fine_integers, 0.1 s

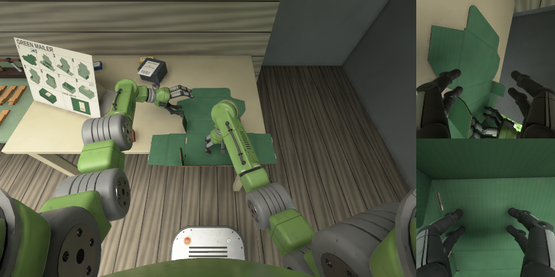R 488 -56 817, 1 1 -100, -1 100 1, 81, tips 18 -48 147, 18 49 147, -18 48 146, -18 -48 146. L 694 109 892, 27 -81 -53, 16 -50 85, 90, tips 18 53 146, 18 -53 147, -18 -52 147, -18 53 147. Base. Head 0 59. Camera 97 0 1552, 51 0 -86, 0 -100 0
48788,-5551,81725,-206,31321,89,8063,1843,-4791,14687,1842,4873,14661,-1842,4841,14637,-1842,-4788,14629,69419,10855,89196,21070,3342,1893,9003,1826,5322,14606,1842,-5281,14698,-1842,-5245,14719,-1842,5277,14674,0,0,0,-10,10311

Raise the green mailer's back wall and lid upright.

48361,-5428,80024,-172,31387,-20,9309,1840,-4876,14604,1842,5967,14660,-1842,4805,14638,-1842,-4103,14831,69567,8871,87651,21140,3503,1957,9003,1826,5317,14606,1842,-5292,14693,-1842,-5279,14716,-1842,5280,14669,-18,6,0,-7,10311
